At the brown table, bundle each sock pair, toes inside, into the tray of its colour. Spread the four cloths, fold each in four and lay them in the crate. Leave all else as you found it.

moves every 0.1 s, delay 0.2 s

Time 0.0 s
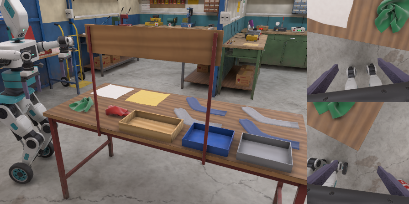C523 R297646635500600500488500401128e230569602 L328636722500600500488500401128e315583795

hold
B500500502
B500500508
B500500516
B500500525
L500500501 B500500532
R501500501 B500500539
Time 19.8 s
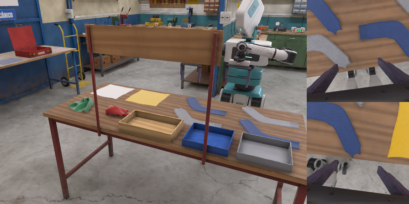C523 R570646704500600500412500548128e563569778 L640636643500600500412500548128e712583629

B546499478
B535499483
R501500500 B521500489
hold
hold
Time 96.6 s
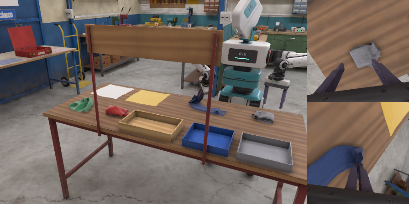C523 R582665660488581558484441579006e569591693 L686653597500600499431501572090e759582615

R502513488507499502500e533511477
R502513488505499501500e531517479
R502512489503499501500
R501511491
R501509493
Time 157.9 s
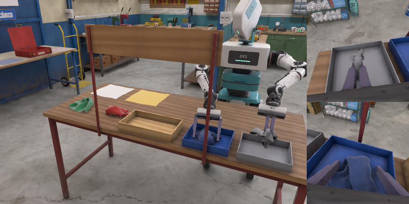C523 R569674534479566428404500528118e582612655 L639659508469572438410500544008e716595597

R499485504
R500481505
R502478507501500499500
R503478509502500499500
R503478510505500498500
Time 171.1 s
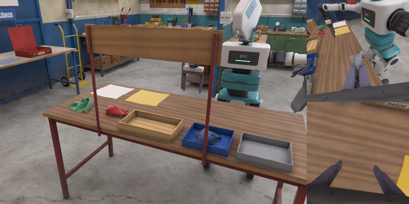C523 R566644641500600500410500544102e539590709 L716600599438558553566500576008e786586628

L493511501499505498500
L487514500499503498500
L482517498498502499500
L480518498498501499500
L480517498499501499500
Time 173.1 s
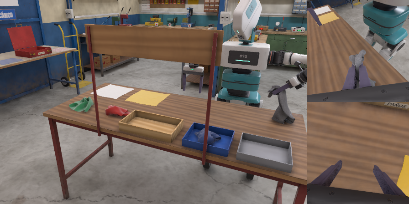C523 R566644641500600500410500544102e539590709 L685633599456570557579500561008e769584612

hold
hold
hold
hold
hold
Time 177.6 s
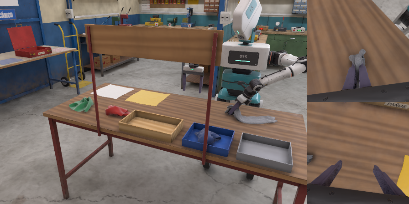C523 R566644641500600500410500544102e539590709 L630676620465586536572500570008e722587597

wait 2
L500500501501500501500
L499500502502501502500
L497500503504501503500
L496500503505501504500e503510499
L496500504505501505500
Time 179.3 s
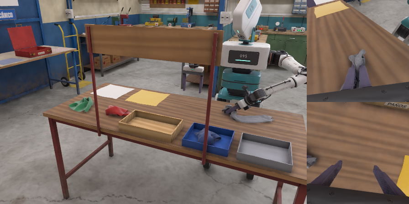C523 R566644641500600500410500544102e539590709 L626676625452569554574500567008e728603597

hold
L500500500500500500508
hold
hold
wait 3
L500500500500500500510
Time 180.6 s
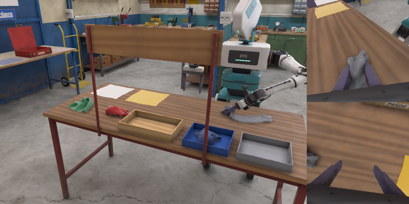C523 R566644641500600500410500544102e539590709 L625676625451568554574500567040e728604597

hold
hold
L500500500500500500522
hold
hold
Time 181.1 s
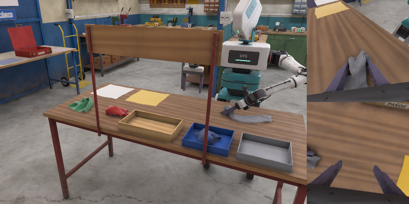C523 R566644641500600500410500544102e539590709 L625676625451568554574500567058e728604597

hold
L500500500500500500520
hold
hold
hold
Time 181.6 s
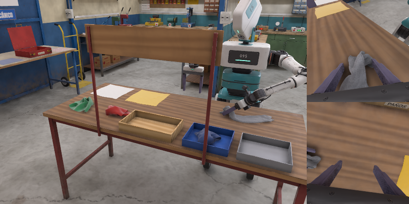C523 R566644641500600500410500544102e539590709 L625676625451568554574500567100e728604597

L500500500500500500512
hold
hold
hold
L500495499499500499500
L501488498499499498500
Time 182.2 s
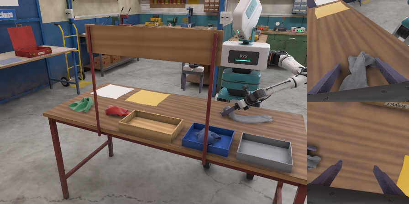C523 R566644641500600500410500544102e539590709 L625676625451568554574500567112e728604597

L502481498498499498500e501479498
Re500502500 L503476497496499497500e502473498
L504473495496498496500e502475500
L504473494496498496500e501473501
L506480494496495495500e502475502
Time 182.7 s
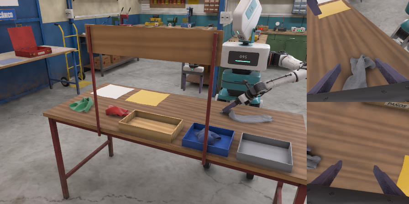C523 R565644640500600500410500544102e539591709 L626667624453573550573500568112e729596597

L507484494497491494497
L508486493497488493500
L510488492498487493500
L511489492498487493500
L513489491498487493500
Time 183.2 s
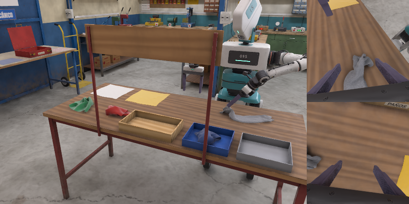C523 R566644641500600500410500544102e539590709 L630656620455581538561497579111e732581598

L514490491497487493500e507473509
L515491490497487493496e506473510
L515491490498487493500e505475511
L516492490498487493500
L516494491497487493500
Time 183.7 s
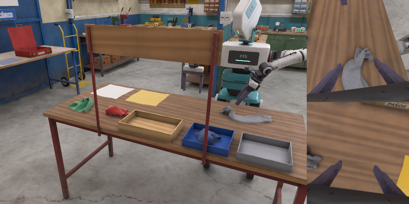C523 R566644641500600500410500544102e539590709 L637651614458588522538495592105e736567603

L516494490497487493500e504484509
L515495490498487493500e503487507
L515496491498486493496e502490506
L515498492497486493500e501493504
L513498492498487493494e500496503
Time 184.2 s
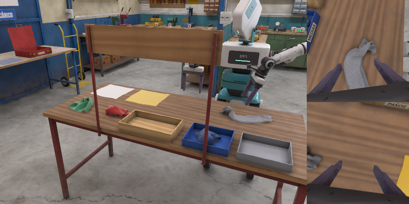C523 R566644640500600500410500544102e539590709 L646648609465594508512496599105e739557608

L511499493499487494500e497495503
L510500493500486494500e497496502
L510500494501486495500e498497501
L509500495502486496500
L509500495502486496500e499500500
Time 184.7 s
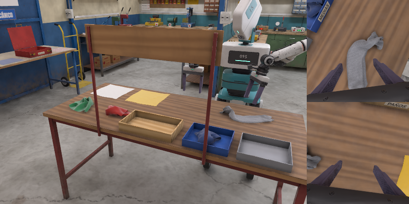C523 R566644641500600500410500544102e539590709 L653647605476597498485499599099e739554610

L509500495502486496497e500504497
L509500495502486496500e499502498
L509500495503485496500e496498501
L508500496503485496495e495498501
L507500496502486496500e496501499
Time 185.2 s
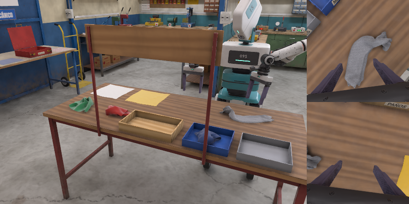C523 R566644640500600500410500544102e539590709 L658647602485599496458497591099e738554610

L507500496502486496500
L507500496502486496500
L507500496502486496500e496502498
L506500496502486496497e498507495
L505501497502487496500
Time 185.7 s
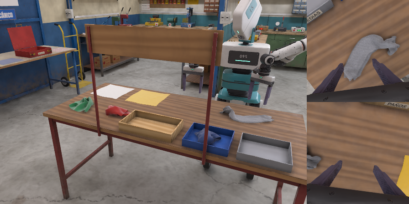C523 R566644641500600500410500544102e539590709 L662647599493600497435498576094e736553610

L504500497502489497500
L503500499501492498500
L502500499501494498500
hold
hold
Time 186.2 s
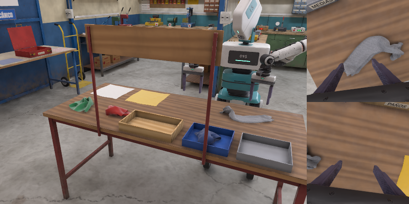C523 R566644641500600500410500544102e539590709 L664647598499600500420500560091e735555609

hold
L506501502500498501497
L511503503500495501500e515505500
L518505504500492501500e520507500
L523507505500490501500e525510501
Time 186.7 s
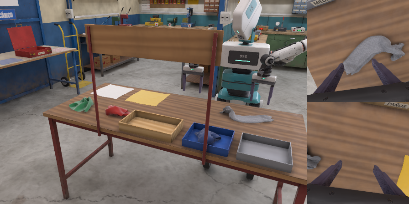C523 R565644641500600500410500544102e539590709 L666647598500600500418500557091e736555609

L525510506500488501493e530517500
L526513507501486501489e531519501
L525515506501485501500e529519502
L522517505501485501496e525521502
L518518505500486501500e521517503
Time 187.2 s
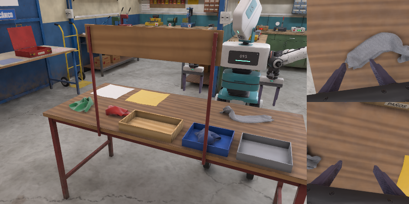C523 R566644641500600500410500544102e539590709 L679653601497600500407497537077e751562609

L515519504500486501496e518516503
L511520503501486501500e514521500
L508522502501486501497e511522499
L505523501500488501500
L502524500500491501500
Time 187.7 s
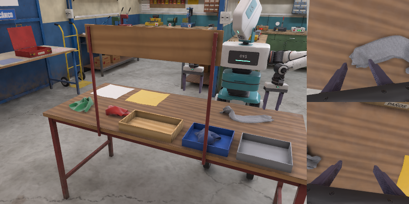C523 R566644641500600500410500544102e539590709 L687663603495600500401495510066e762573610

L500523500500495501500e499514496
L500522500e500517496
L500517499e499513497
L500511499
L500505500
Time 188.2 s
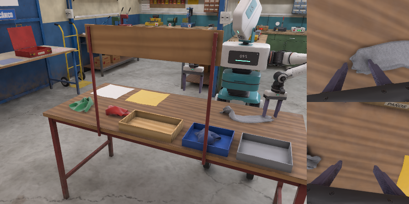C523 R566644641500600500410500544102e539590709 L688676604493600500400493498066e763582608

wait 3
L500500500
L500501500
hold
L500501500
hold
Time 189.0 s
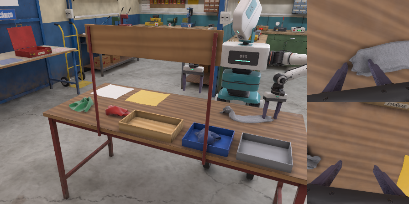C523 R566644641500600500410500544102e539590709 L688678603493600500400493498066e763584608

L499501500500500500491
L498501500
L496500500500500500482
L495500500
L496500500500500500473
L496500500
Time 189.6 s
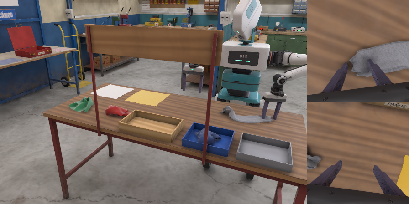C523 R566644641500600500410500544102e539590709 L687678603493600500400493498066e762584607

L496501500500500500490
L495501500
L495501500500500500490
L495502500500500500490
L496502500500500500491
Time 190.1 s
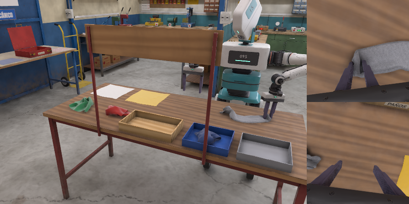C523 R566644641500600500410500544102e539590709 L685678603493600500400493498029e759584606

L496501500500500500491
L496501500500500499495
L495502500500500500495
L496502499500500500500
L497501499
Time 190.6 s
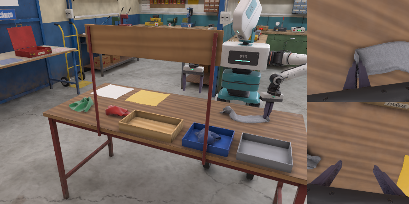C523 R566644641500600500410500544102e539590709 L682678603494600499400494498006e757583604

hold
L500502500
hold
hold
hold
hold
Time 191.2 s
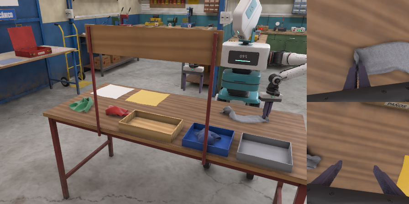C523 R566644641500600500410500544102e539590709 L681678603493600499400493498006e755583604

L502500499
L505497499
L509495498
L512494497501500499500
L515496496
L517498495500501499500
L518499495
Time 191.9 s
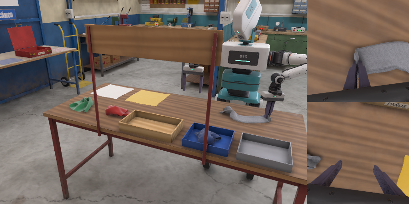C523 R566644641500600500410500544102e539590709 L685676602494600500400494498005e759583606

L518499495500501498500
L518499495500501498500
L518499495500501498500
L519499495500501498500
L520500495500501498500e514499510
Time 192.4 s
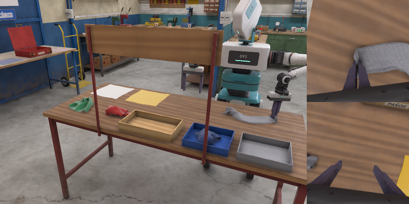C523 R566644641500600500410500544102e539590709 L694676600496600500400496500005e768584610

L520500495
L519499495500501499500
L520500494500501498500e515510511
L520500494500501498500
L519500495500501498500
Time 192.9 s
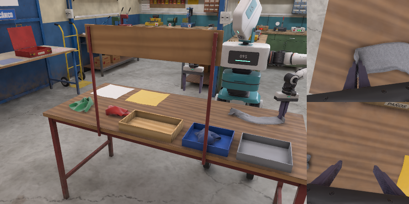C523 R566644641500600500410500544102e539590709 L705675597498600501400498502005e776586616

L516500495
L512500496
L509500497500501499500
hold
L501500500
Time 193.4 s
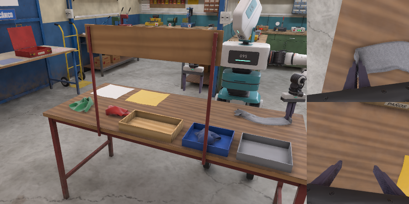C523 R566644641500600500410500544102e539590709 L714675594500600501400500503005e782589622

hold
hold
L499498500
L497495500499500498500
L495491500499501497500
L493488501500501496500
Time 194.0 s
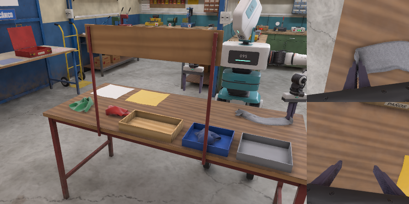C523 R566644641500600500410500544102e539590709 L715675594500600501400500504005e782589622

L492487501500501495500
L490486500500501494500
L489486501500501493500
L488487501499501492500
L487488501499502492500e473486483
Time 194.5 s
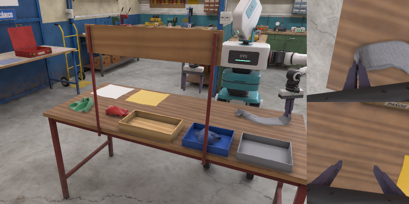C523 R566644641500600500410500544102e539590709 L711669594509600499401509505005e775585616

L486488501499502492500e473483485
L486490501499501492500
L486493501499501492500
L484495501499502492500
L484495501499502491500
